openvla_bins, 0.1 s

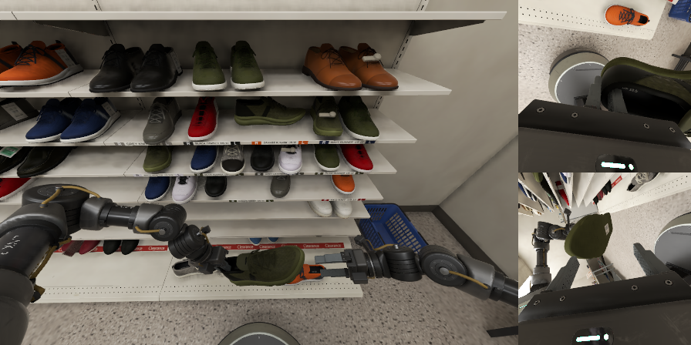R 195 293 536, -92 22 31, 37 71 60, 96. L -121 344 619, 42 70 58, 90 -26 -34, 13. Base. Head 0 42. Camera 1374, 0 -74 -67

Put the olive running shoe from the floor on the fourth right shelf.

124 122 128 123 125 121 223 128 128 128 128 128 128 1 128 128 128 128 128
